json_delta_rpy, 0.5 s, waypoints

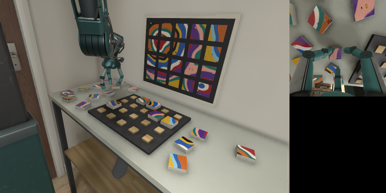R 389 304 901, 0 -1 -100, -33 -95 1, 63, tips 0 -27 152, 24 14 153, -55 32 153. Base. Camera -110 -359 1194, 70 59 -41, 66 -75 6

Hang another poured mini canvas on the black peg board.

{"arm": {"position": {"x": -1.9, "y": 9.1, "z": -10.6}, "rotation": {"roll": 0.4, "pitch": 0.0, "yaw": 0.7}, "thumb": {"thumb_x": 0.0, "thumb_y": -0.8, "thumb_z": -0.6}, "index": {"index_x": -0.1, "index_y": 0.0, "index_z": 0.0}, "middle": {"middle_x": 0.4, "middle_y": 0.1, "middle_z": 0.0}}, "base": {"forward": -0.1, "left": 0.0, "turn_left": 0.0}}
